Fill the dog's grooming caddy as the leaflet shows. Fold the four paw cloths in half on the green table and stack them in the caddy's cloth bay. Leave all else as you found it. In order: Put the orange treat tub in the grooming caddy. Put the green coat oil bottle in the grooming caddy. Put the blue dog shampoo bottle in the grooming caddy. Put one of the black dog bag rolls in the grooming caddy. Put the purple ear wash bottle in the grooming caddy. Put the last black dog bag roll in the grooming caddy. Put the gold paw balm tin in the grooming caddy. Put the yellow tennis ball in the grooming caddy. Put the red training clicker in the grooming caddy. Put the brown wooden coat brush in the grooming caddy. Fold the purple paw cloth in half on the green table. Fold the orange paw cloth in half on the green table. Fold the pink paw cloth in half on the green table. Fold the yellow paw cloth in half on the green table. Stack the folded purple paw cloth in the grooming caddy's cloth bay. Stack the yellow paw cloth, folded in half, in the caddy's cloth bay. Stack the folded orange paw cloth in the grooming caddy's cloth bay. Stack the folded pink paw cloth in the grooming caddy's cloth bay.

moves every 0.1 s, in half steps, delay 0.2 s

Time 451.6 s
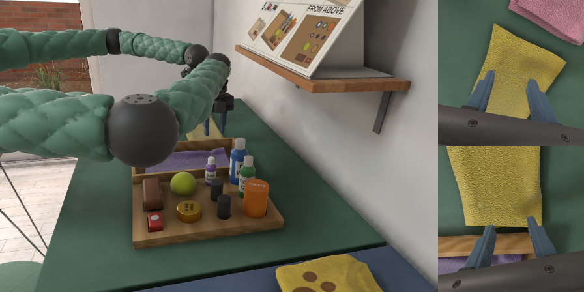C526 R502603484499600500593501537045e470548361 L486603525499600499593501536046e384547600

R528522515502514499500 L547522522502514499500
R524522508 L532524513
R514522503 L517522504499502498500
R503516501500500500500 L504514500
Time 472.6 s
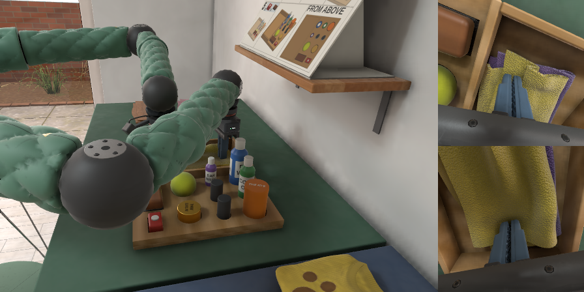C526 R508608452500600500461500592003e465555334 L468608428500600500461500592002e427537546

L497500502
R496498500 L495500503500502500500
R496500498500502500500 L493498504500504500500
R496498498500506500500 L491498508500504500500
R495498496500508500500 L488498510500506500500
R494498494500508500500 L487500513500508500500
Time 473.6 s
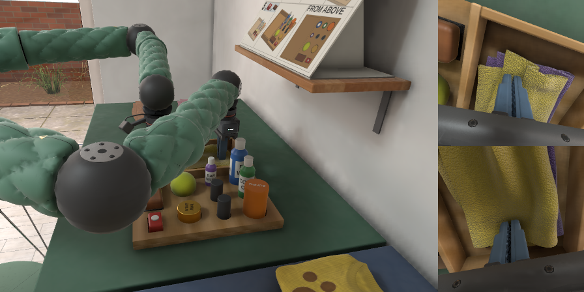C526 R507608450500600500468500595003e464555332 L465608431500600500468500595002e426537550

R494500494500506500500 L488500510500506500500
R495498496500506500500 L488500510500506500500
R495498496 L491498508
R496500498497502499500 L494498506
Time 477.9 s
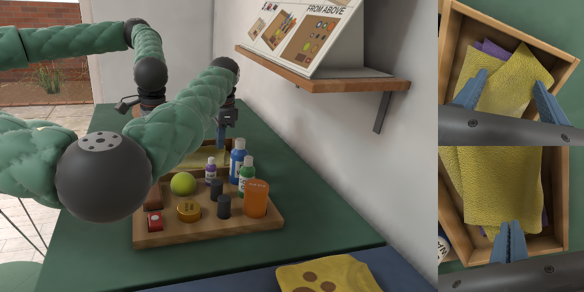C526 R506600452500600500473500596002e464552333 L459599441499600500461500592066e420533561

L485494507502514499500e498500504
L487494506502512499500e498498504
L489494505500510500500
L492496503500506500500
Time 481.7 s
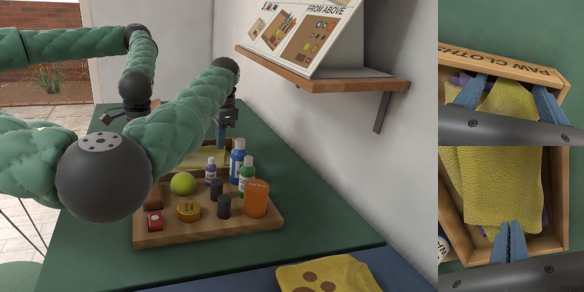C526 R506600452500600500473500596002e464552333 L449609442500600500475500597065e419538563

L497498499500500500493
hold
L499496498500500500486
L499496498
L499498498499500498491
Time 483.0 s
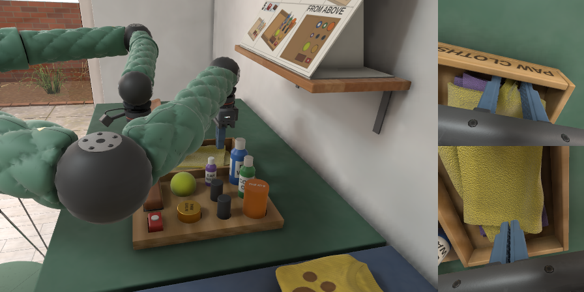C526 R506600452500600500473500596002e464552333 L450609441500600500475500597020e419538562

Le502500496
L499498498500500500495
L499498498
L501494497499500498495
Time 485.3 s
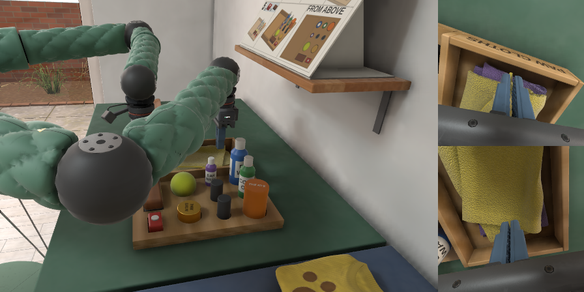C526 R506600452500600500473500596002e464552333 L454604435500600500462500593005e422535556

L505498492500488500500
L505496492500488500500
L505496492500488500500
L505496492499488498500
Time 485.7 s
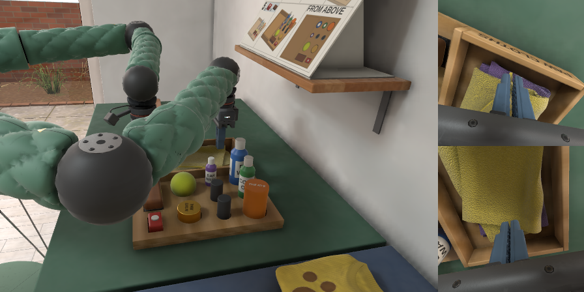C526 R506600452500600500473500596002e464552333 L455604433500600500455500589005e424535554

L505498492499488498500
L505498492500490500500
L505498492500490500500
L505498492500488500500
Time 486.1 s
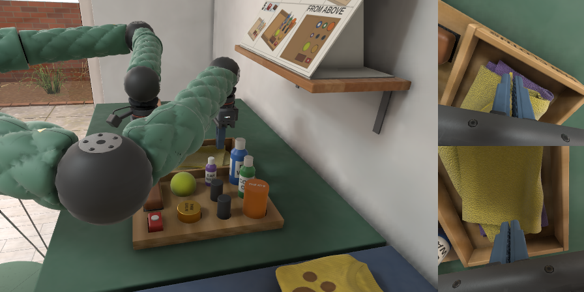C526 R506600452500600500473500596002e464552333 L457604432500600500447500585005e425535552

L506498494500488500500e508502486
L506498494500488500500
L505496492499490498500
L503500493499490498500
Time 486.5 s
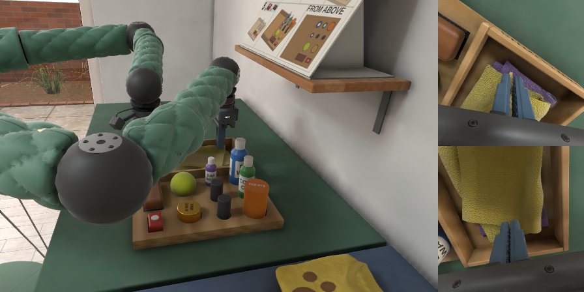C526 R506600452500600500473500596002e464551333 L458604430499600500441500581005e426534550

L506498494500488500500
L506500494500488500500
L505500492500490500500
L504500495500490500500
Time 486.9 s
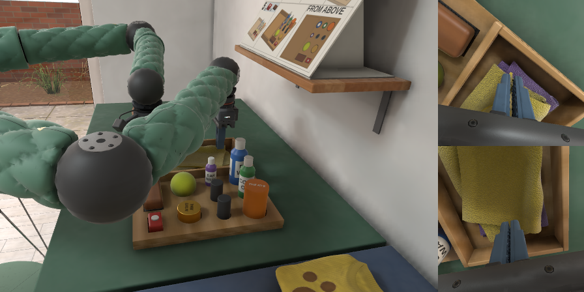C526 R506600452500600500473500596002e464551333 L460605428500600500436500576005e426534549

L504500495500490500500
L504500495499490498500
L504502495499490498500
L504502495500490500500
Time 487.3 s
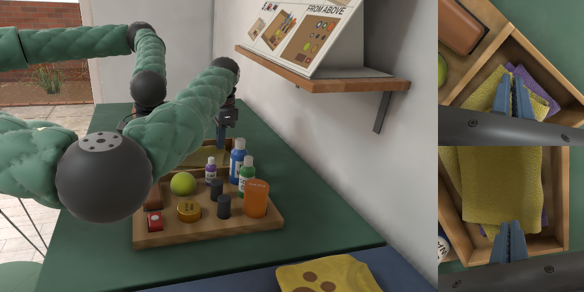C526 R506600452500600500473500596002e464551333 L461605427499600500430500571005e427535547

L504500495500490500500
L503498498500492500500
L502498499
hold
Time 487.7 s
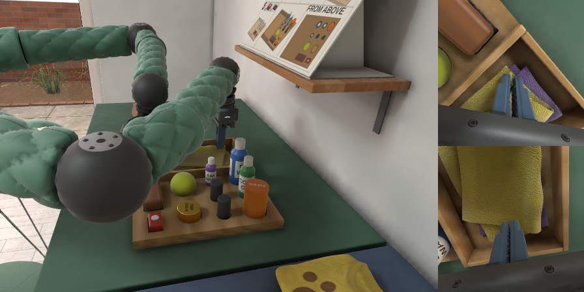C526 R506600452500600500473500596002e464551333 L462606425500600500425500566005e428536546

hold
L498498501500498500500
hold
hold
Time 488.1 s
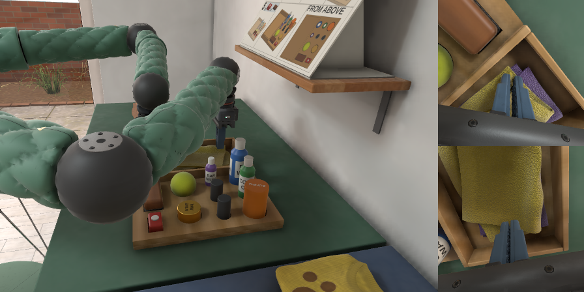C526 R506600452500600500473500596002e464551333 L463606425499600500424500565005e428536545

R496496498
R496498493
R496500486 L497498499
R496502479499502498500 L497500499
R495506473 L498502501
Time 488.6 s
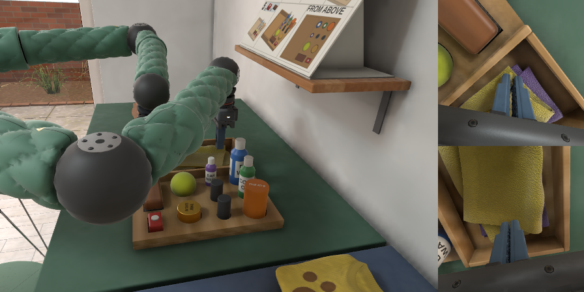C526 R506600451500600500473500596002e464552331 L463607425499600500424500565005e428536545

R493512471500502500500 L498502501
R494520480
R496524490 L497502502
R497524499 L497502502
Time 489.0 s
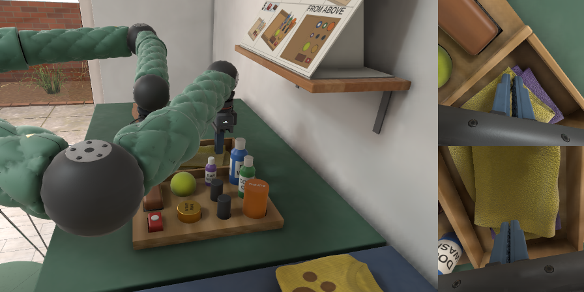C526 R505602445500600500475500597002e462553326 L463607425499600500424500565005e428537545

R498518501
R498512501 L498498501
R498506501
hold
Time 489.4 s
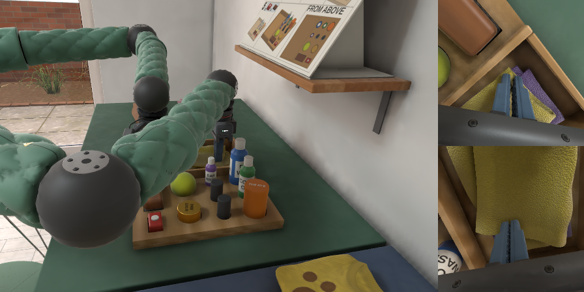C526 R505607444500600500475500597002e462555326 L463608425499600500424500565005e428537545

hold
hold
L497500499
L497502499
L498502501
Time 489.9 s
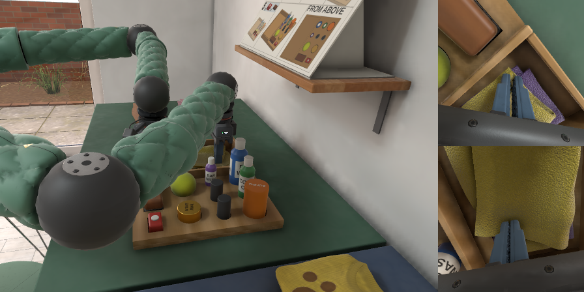C526 R505608444500600500475500597002e462556326 L463608425499600500424500565005e428537545

L498502501
L497502502
L497502502
L498502501
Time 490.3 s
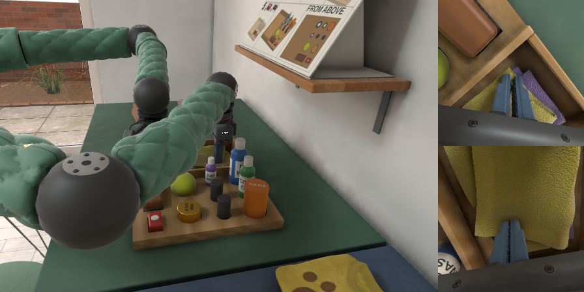C526 R505608444500600500475500597002e462556326 L463609425499600500424500565005e428538545

hold
hold
hold
L498502501
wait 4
R499498503500498500500
R502498503499494498500
R506498506499490498500 L498504501
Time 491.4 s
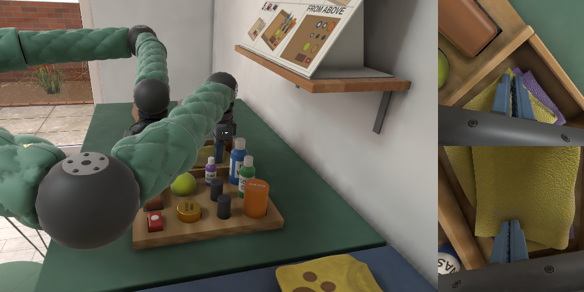C526 R505608444500600500475500597002e462556326 L463609425499600500424500565005e428538545

R509498506500486500500
R510498508500486500500 L496502500
R510498508500486500500
R510498508500484500500
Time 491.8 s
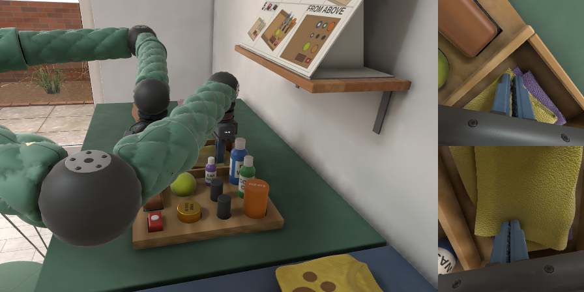C526 R506608445500600500467500594002e462555327 L463609425499600500424500565005e428538545

R510498508500484500500
R510498508501484497500
R510498508501484497500
R510496508500486500500
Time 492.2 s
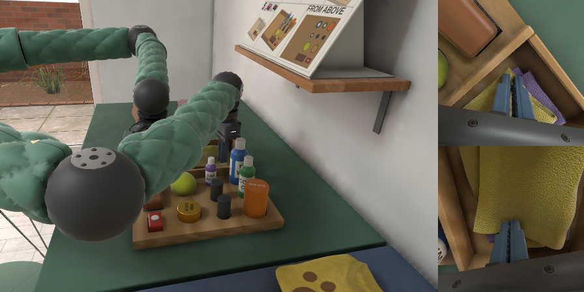C526 R508608446499600500458500591002e463555329 L463609425500600500424500565005e428538545

R511496510500486500500
R511498510500484500500 L498504501
R509498506502486499500
R508498505501488497500
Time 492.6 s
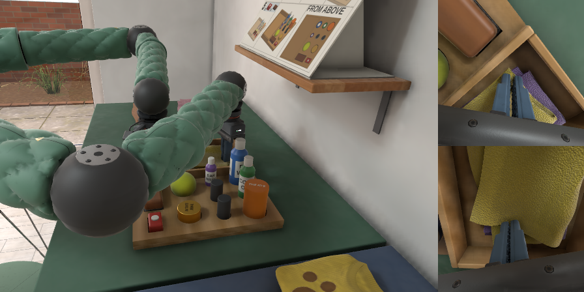C526 R511608448500600500449500586002e464555331 L463609425500600500424500565005e428538545

R505498504499492498500 L496502500
R502498503500496500500
R499498503500498500500
hold
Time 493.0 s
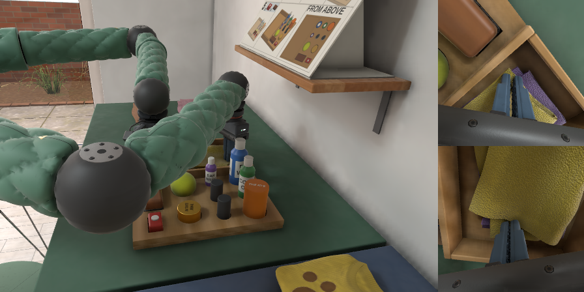C526 R513608449500600500441500581002e464555332 L463609425499600500424500565005e428538545

hold
hold
R498492501
R497484502500502500500
R497472502502506499500
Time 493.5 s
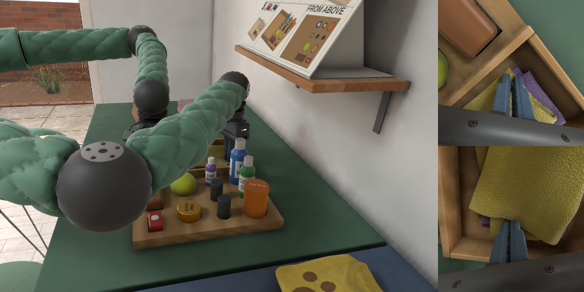C526 R513608449500600500441500580002e464555332 L463609425500600500424500565005e428538545

R496464500502510499505
R494464499500514500500
R494472499500520500506
R494482499500522500500
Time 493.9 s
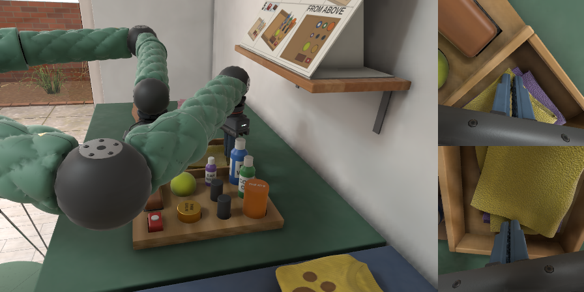C526 R513603449500600501445500583002e464552332 L463609425500600500424500565005e428538545

R494488499500524500503
R494490499500526500500
R494492499500528500500
R495492496500528500500
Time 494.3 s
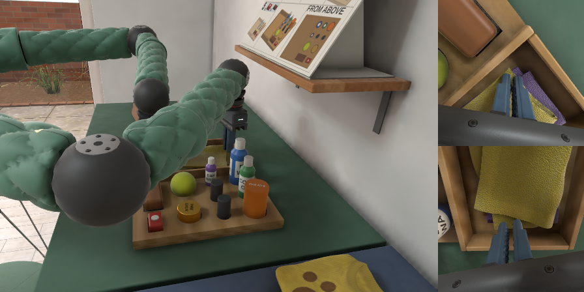C526 R512600448500600501459500591008e464552331 L463609425500600500424500565005e428538545

R493492497500528500505
R494494499499528498500
R494496499497528499500
R494496499498528501500
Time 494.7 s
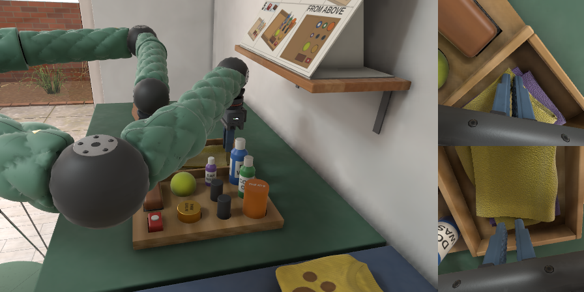C526 R511599448500600501479500598013e464552330 L463609425500600500424500565005e428538545

R493494497500530500504
R493496497500532500500
R495496496500532500503
R496496498500532500500
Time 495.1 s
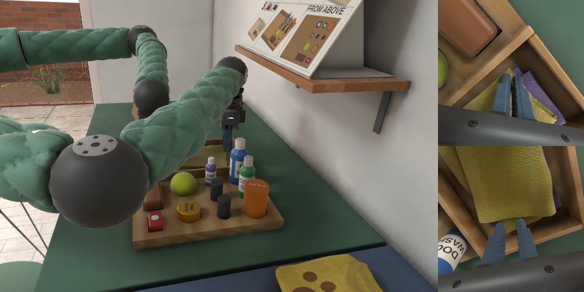C526 R510598447500600500500500600017e463552330 L463609425500600500424500565005e428538545

R494496499500530500500
R494498499500530500500
R493498497500530500505
R495496496500532500500
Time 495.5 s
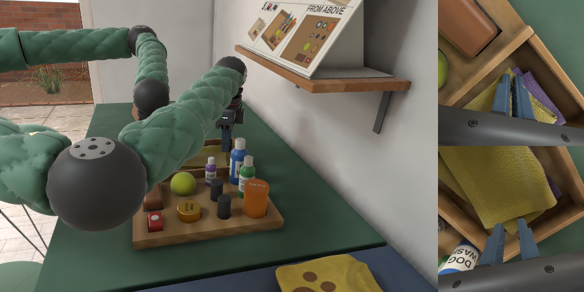C526 R510598446500600500523500597020e463552329 L463609425500600500424500565005e428538545

R495496496500532500500
R495496496500532500500e502502506
R493498497500532500505
R496496498499530498500
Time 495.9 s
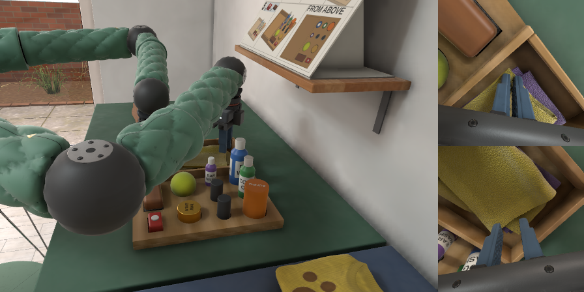C526 R509598445500600500542500591025e463553328 L463609425500600500424500565005e428538545

R495500496499530498500
R497496495500532500500
R497498495500532500505 L498504501
R498498494500532500500
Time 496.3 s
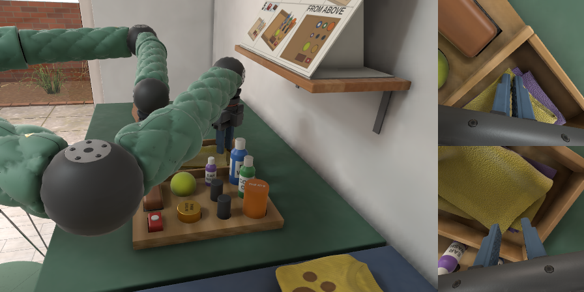C526 R509598445500600500561500579030e463552328 L463609425500600500424500565005e428537545

R498500494500530500503
R498500494500532500500
R498500494500532500503
R500502493500532500500
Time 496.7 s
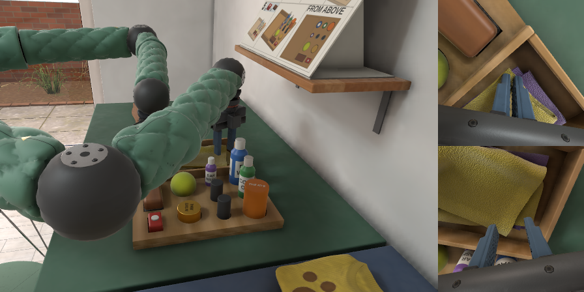C526 R509599443500600500579500561038e462553326 L463609425499600500424500565005e428537545

R500502493500530500503
R499502491500530500500
R499502491500530500500
R498502494500526500500
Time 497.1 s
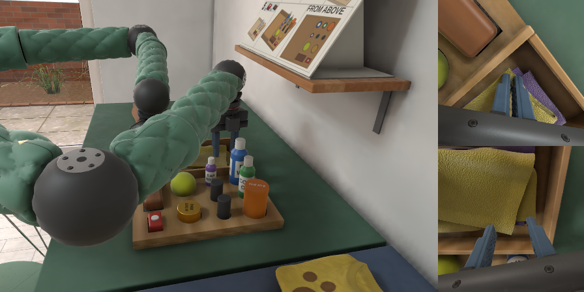C526 R509600441500600500590500543044e461554325 L463609425499600500424500565005e428537545

R500500496500522500500e502498503
R499498498499514498500
R499496498499508498503
R498496501500504500500
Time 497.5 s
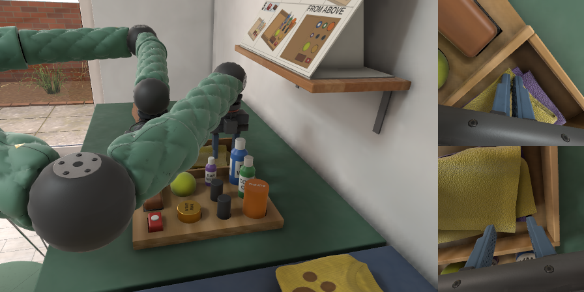C526 R509601439500600500597500524044e461553323 L463610425499600500424500565005e428538545

hold
hold
hold
hold
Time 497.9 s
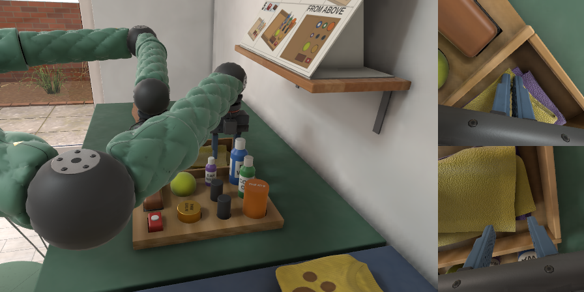C526 R509601439500600500598500521047e461553323 L463610425499600500424500565005e428538545

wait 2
R496498500500502500500
R491500501500504500500
R488502500500506500505
R487502501500508500500
R485504502500510500507
R485512502499510498500
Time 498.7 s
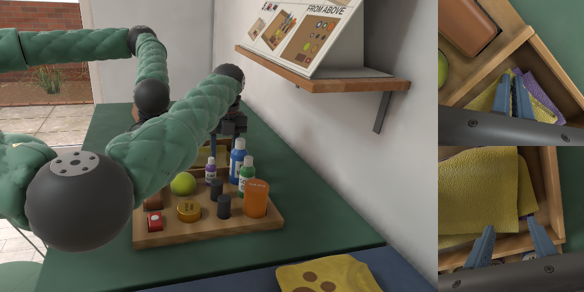C526 R508602439500600500599500517052e461554323 L463610425499600500424500565005e428538545

R488518500499508498500
R493520500
R496516500
R497512502
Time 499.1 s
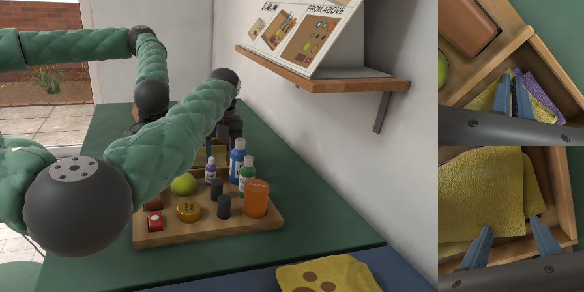C526 R506605439500600500599500512054e460555322 L463610425499600500424500565005e428538545

R497504502
R497500502
R498498501
hold
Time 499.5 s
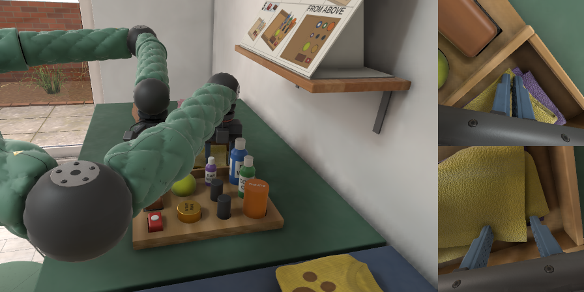C526 R506608439500600500599500512054e460556322 L463610425499600500424500565005e428538545

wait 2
R498498501
R498500501
hold
R498500501
hold
R498500501500502500494
